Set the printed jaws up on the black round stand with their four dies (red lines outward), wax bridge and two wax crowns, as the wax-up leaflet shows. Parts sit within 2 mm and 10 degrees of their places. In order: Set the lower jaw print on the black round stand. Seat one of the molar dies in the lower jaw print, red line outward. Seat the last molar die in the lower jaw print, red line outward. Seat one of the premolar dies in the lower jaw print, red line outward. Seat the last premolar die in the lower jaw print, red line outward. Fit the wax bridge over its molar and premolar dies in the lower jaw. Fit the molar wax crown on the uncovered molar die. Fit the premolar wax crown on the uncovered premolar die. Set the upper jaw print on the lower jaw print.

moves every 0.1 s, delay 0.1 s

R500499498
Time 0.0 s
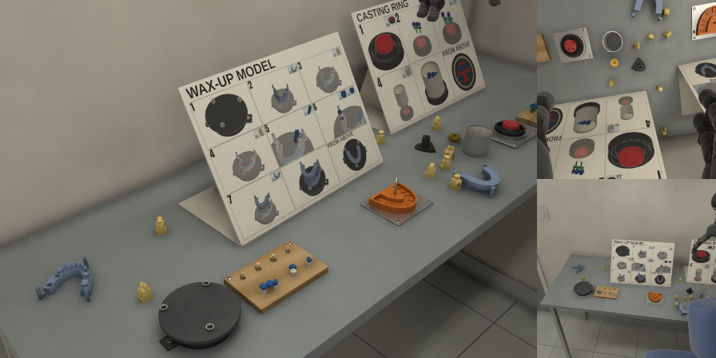C533 R597581544500600501413500452152t500408677i515590678m485590678e702495498

B500502500
B499508500
B498516500
B497524500
R497498497 B497531500
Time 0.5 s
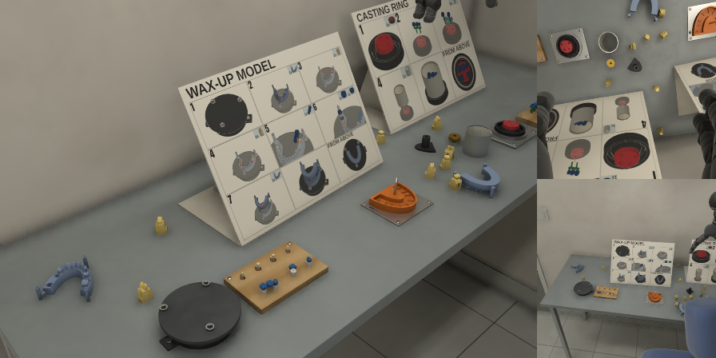C533 R594581541500600500413500452152t500408677i515590678m485590678e699495496

B496538500
B495545500
B495552500
B494558499
B493564499
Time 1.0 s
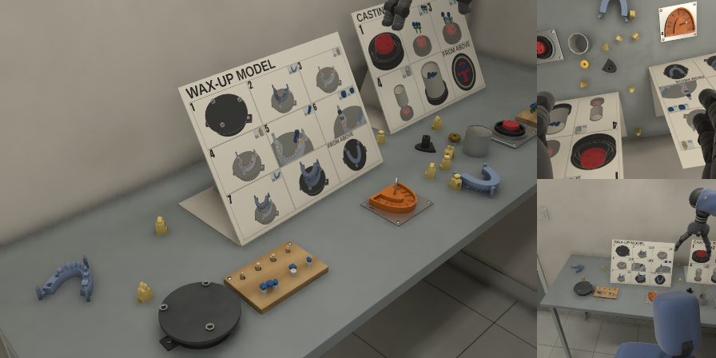C533 R575580528500600500413500452152t500408677i515590678m485590678e682495484

B493568500
B493570500
B492572500
B492574500
B492575500
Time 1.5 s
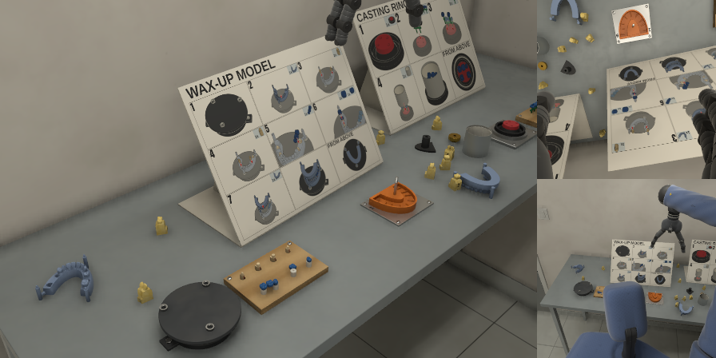C533 R545581508500600500412500452152t500408677i515590678m485590678e653495464

B492574500
B492573500
B493571500
B493567500
B493564500
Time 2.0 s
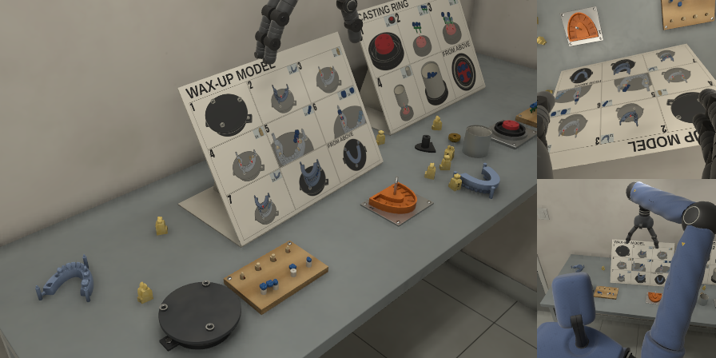C533 R514581486500600500412500452152t500408677i515590678m485590678e622495442

B494558500
B495553500
B495547500
B495541500
B496533500
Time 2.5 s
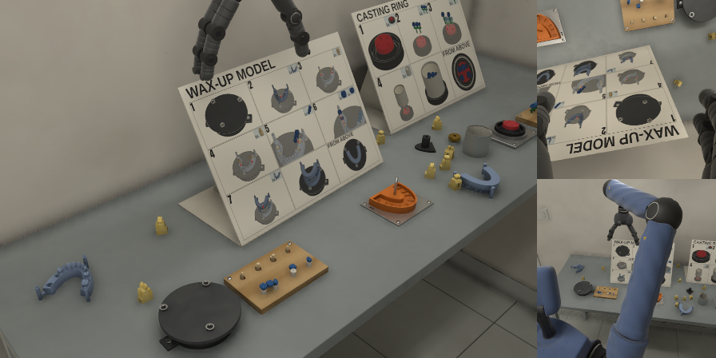C533 R493581471500600500412500452152t500408677i515590678m485590678e598495425

B497526499
B499517499
B499509500
hold
hold
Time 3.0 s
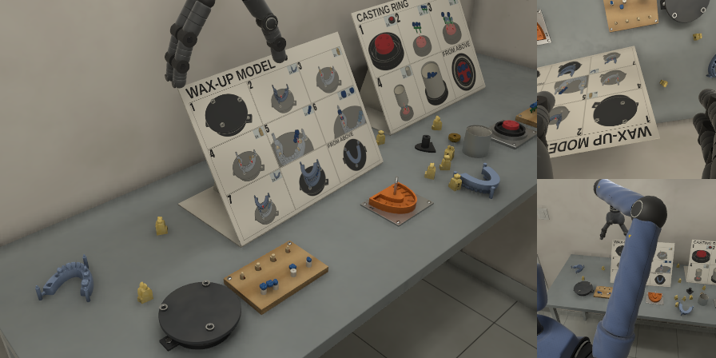C533 R483581464500600500412500452152t500408677i515590678m485590678e588495418

hold
hold
hold
R493502491500489500500t500505500i500495500m500495500
R487505484500478500500t500512500i500488500m500488500
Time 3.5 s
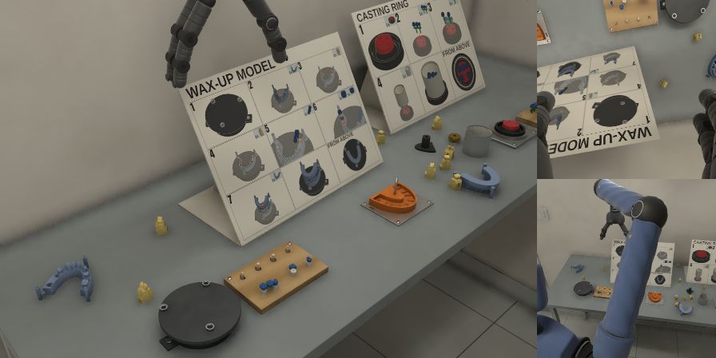C533 R483581464500600500412500452152t500408677i515590678m485590678e588495418

R481508476500472500500i500489500m500489500
R476510472500472500500t500510499i500490499m500490499
R474513470500472500500t500507499i500490499m500490499
R473514471500472501500t500507500i500489500m500489500e483500492
R473515472500472501500t500506500i500488500m500488500
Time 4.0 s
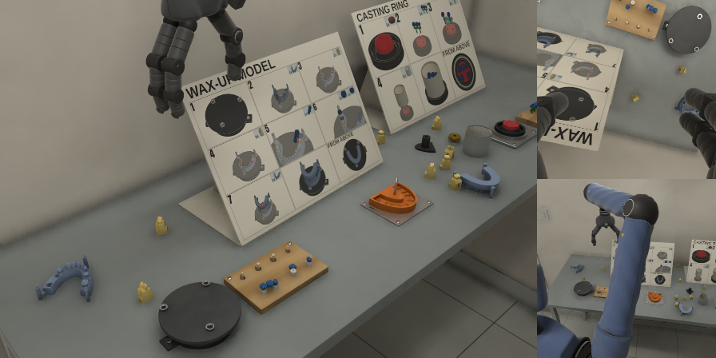C533 R472587451500600500447500415125t500424676i515572678m485572678e582494414

R473515472500473501500t500507500i500488500m500488500
R472517474500473501500t500507500i500495500m500495500
R471518476500473501500t500508500i500496500m500496500
R471520477500472500500t500508500i500498500m500498500
R471521478500472500500t500503501i500493500m500493500
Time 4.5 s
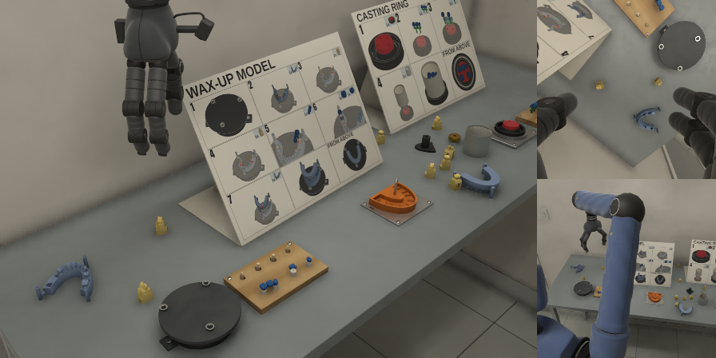C533 R458596438500600500495500400103t500435677i515560678m485560678e571495408

R472523480499473501500t500499500i500499500m500499500
R472524482499473501500t500502500i500497500m500497500
R472526485500473501500t500514499i500491500m500491500e473510493
R472527486500473501500t500503500i500502500m500501500e472511491
R472528488500472501500
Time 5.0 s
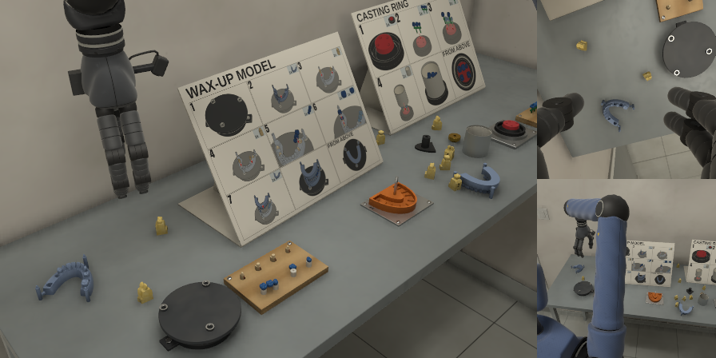C533 R443609429501600500543500410086t500444677i515553678m485553678e557499403

R473529492500472501500i500506500m500506500e472519501
R473530494500472501500e472524509
R473531495500473501500e473527513
R473531495500473501500e473529512
R475530494500473501500e473530511
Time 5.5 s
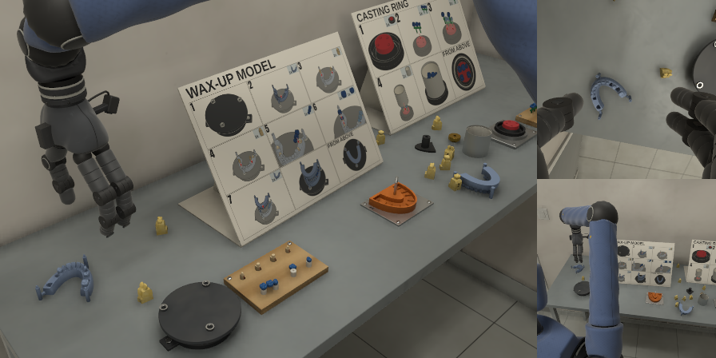C533 R429625426501600500582499442095t500440677i515558678m485558678e542509403

R476529494500472501500e474530510
R479527495501473501500e477528509
R485524496501474501500e482525510
R491519497500477501500e488521511
R497509499500486501500e494513508
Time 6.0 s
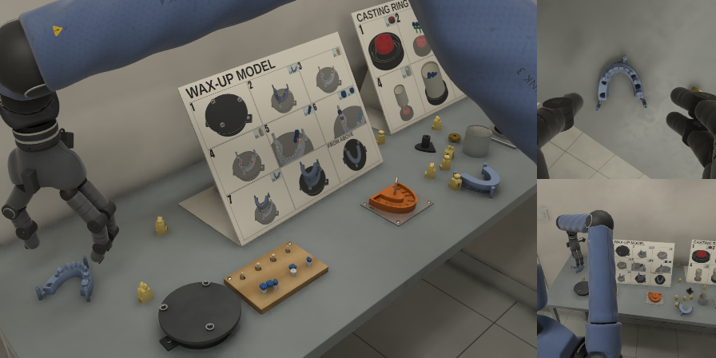C533 R418640423501600500599499488095t500440677i515558678m485558678e530522407

Re497507504
R501498499
hold
hold
hold
hold
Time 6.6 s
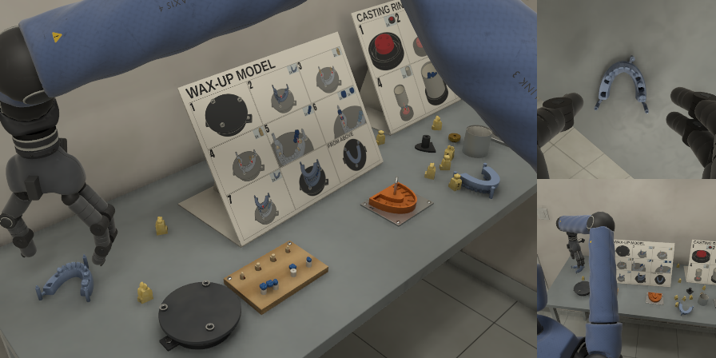C533 R417641423500600500600500495095t500440677i515558678m485558678e529525409

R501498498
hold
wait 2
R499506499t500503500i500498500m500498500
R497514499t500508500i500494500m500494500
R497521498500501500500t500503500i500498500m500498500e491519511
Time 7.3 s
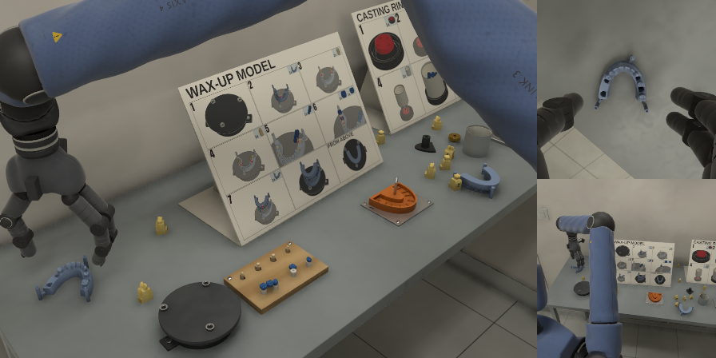C533 R417642423500600500600500495095t500440677i515558678m485558678e529525409

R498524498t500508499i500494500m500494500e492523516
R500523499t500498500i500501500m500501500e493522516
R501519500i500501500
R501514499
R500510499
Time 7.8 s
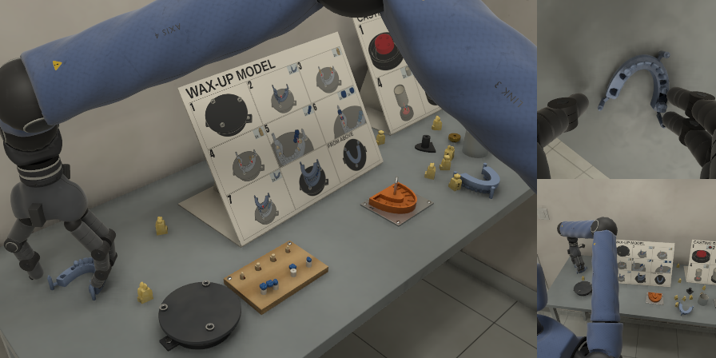C533 R416654423500600500600500494087t500445677i515555678m485554678e526534415

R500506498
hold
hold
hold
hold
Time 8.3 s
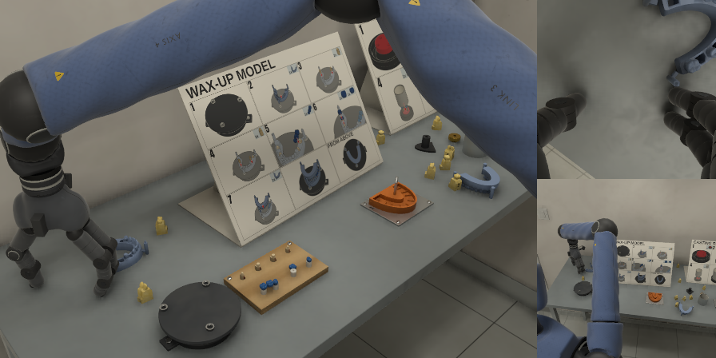C533 R416657423500600500600500494089t500444677i515555678m485555678e525536416

R501491500
R501483500500501500500
R501475499500503500500
R501472500500506500500
R504475505500514500500
R509482510500521499500
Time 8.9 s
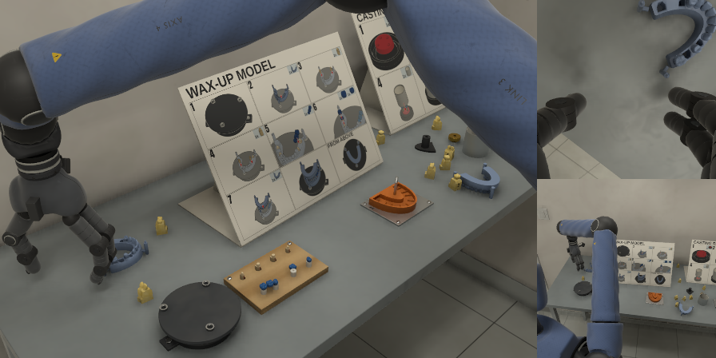C533 R416648423500600500600500490089t500444677i515555678m485555678e527532414

R513490514500525499500
R514495516500526500500
R515498516500525500500
R515498516500525499500
R515499516501525499500
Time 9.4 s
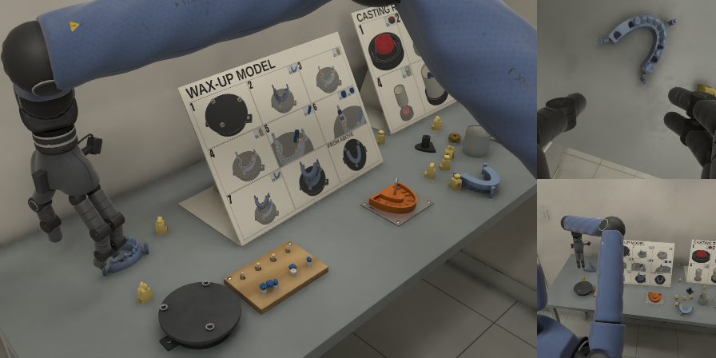C533 R422643430499600500586500450089t500444677i515555678m485555678e533532422

R514499516501525499500
R514500516500525499500
R514501516500525500500e509509516
R512506512500524500500
R508507509501521500500
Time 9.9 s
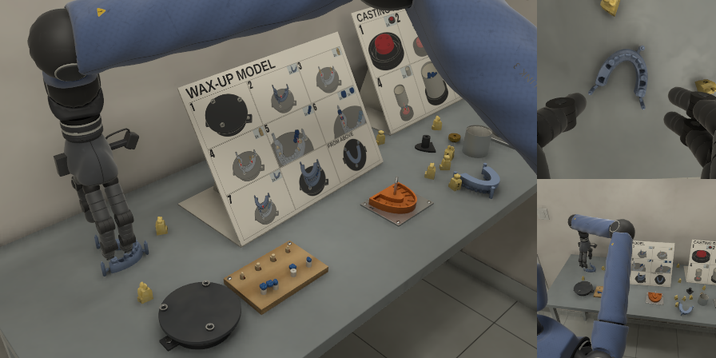C533 R429644439500600500555500417089t500444677i515555678m485555678e539536431

R504506504500512499500
R501502500500504499500
hold
hold
hold
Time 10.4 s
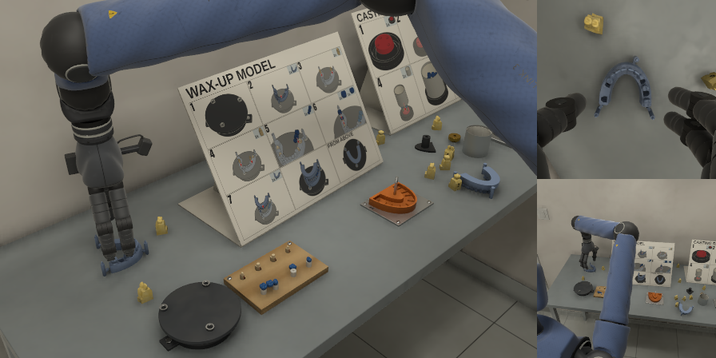C533 R431646442500600500537500407089t500444677i515555678m485555678e541539434

hold
R500508499
R500517499
R500521499
R500518499
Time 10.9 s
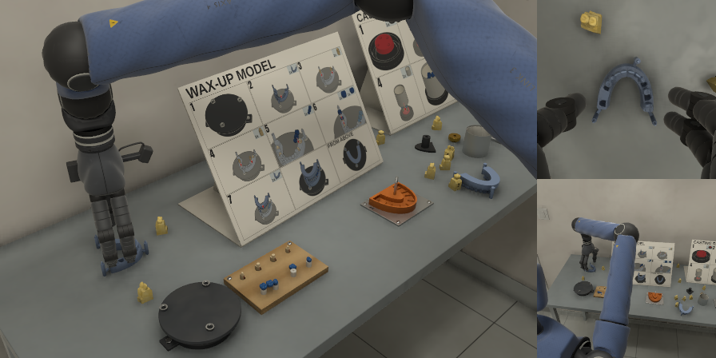C533 R431651442501600500538500407089t500444677i515555678m485555678e540541435

R500514499
R500509498
R500504498
hold
hold
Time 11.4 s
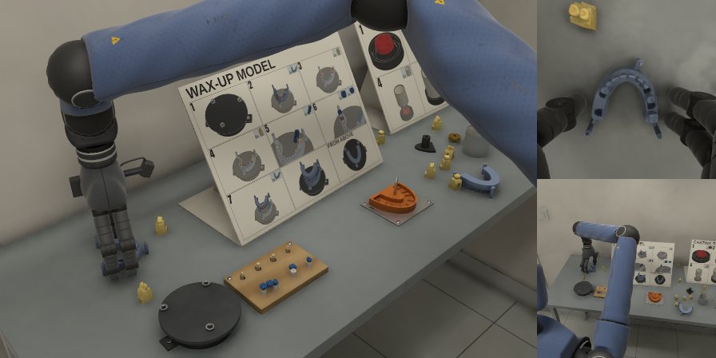C533 R431657442501600500538500407089t500444677i515555678m485555678e539545438

Rt500504500i500496500m500496500
Ri500495500m500495500
Rt500504500i500495500m500495500
Rt500504500i500495500m500495500
Rt500504500i500495500m500495500
Rt500504500i500495500m500495500
Rt500505500i500495500m500495500
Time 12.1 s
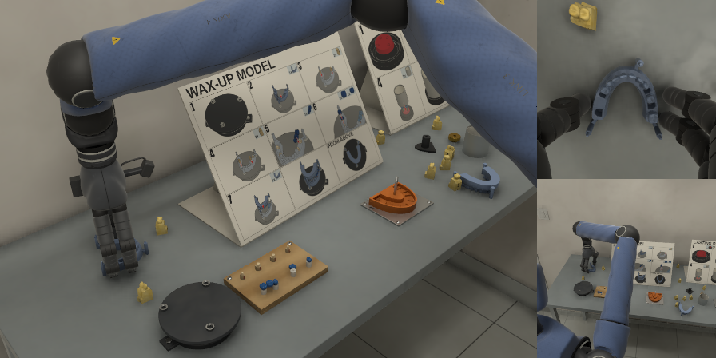C533 R431657442501600500538500407078t500449677i515550678m485549678e539545438

Rt500505500i500495500m500495500
Rt500500499i500495500m500501500
Ri500495500
Ri500495500
Ri500499500
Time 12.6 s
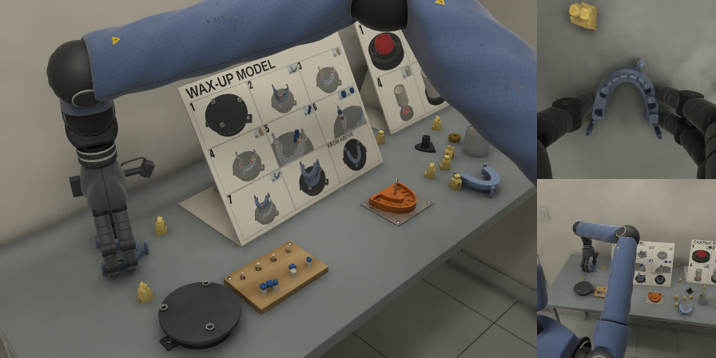C533 R431657442501600500538500407071t500451676i515542678m485547678e539545438

Rt500504500i500499500m500497500
Rt500507500i500497500m500495500
Rt500509499i500495499m500493499
Rm500494499
Rt500509499i500493499m500493499
Rm500493499
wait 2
R500494499
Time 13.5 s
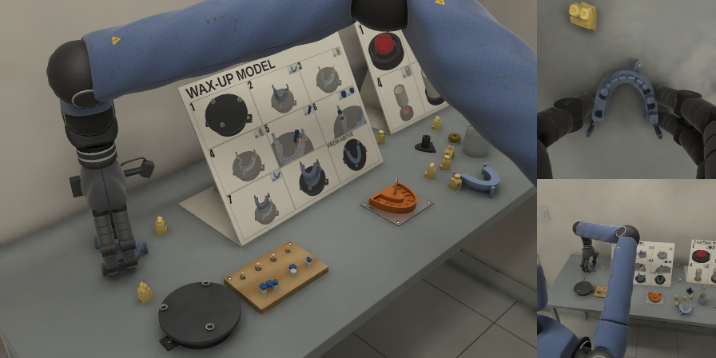C533 R431657442501600500538500407067t500453676i515540678m485546678e539545438

R501488499500502500500
R501481499500509500500
R502475497500516500500e503491496
R507468491500520500500e508479492
R515466484500522500500e515475494
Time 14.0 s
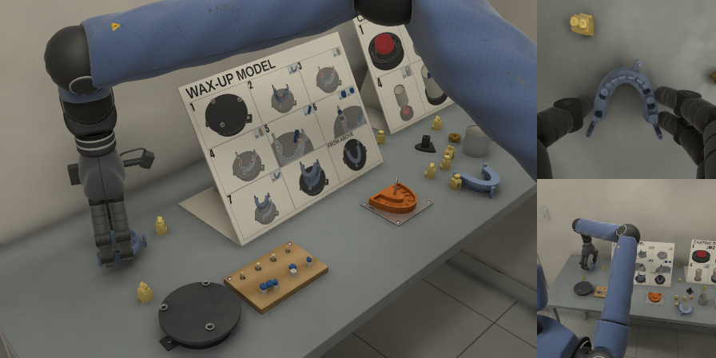C533 R432650442500600500526500404067t500453676i515540678m485546678e541542437

R525473474500522500500e523475499
R533486466500522499500e528480504
R537494462500522499500e529489511
R538499461499522499500e528499517
R538500461499522500500e527501517
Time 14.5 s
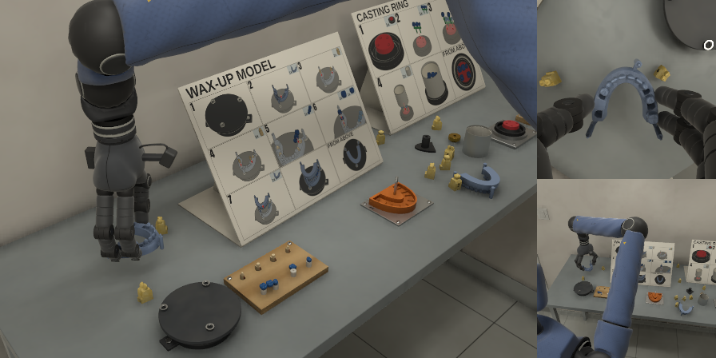C533 R445640428500600501487501401067t500453676i515540678m485546678e554530437

R538499461499522500500e526491508
R536499462499522499500e522490504
R534500465499522499500e518497508
R526503471498522499500e513507512
R519505479498522499500e508510512
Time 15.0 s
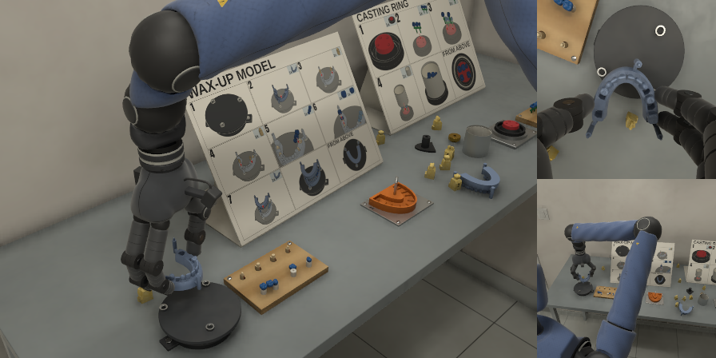C533 R465640410499600501449500414067t500453676i515540678m485546678e567526443

R511509487499520499500
R506510492500517499500
R502506495499511499500
hold
R500499499
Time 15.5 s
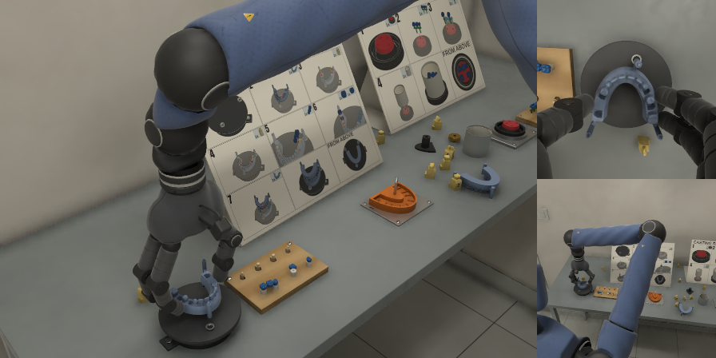C533 R471644404500600500424499435067t500453676i515540678m485546678e569531447

hold
hold
R499500499
R499502499
R499505499
R500507499
